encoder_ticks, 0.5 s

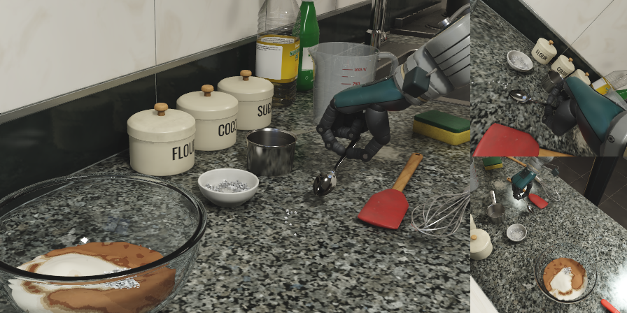R joints 72 100 -97 121 26 -61 95, 407 -500 54, 13 -13 -98, 67 -71 18, 0, tips 17 37 106, 20 53 107, 7 44 66, -10 41 59, -21 41 53. Torso joints 744. Camera 747 263 391, -21 -90 -38, -98 22 2
2870,3185,943,3428,2347,1359,3124,0,17,37,106,20,53,107,7,44,66,-10,41,59,-21,41,53,744

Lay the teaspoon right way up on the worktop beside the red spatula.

2889,3158,978,3423,2410,1270,3134,0,18,39,105,20,51,106,7,44,66,-10,41,59,-21,41,53,744
